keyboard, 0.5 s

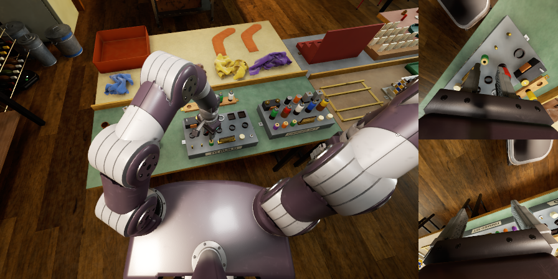R 454 625 257, 1 100 1, -100 1 0, 94. L -2 696 398, 0 100 1, -71 -1 71, 35. Base. Head 0 62. Camera 863, 0 88 47, 100 0 0

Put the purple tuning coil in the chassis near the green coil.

R> d1 L> d1 B 4 -29 13.0
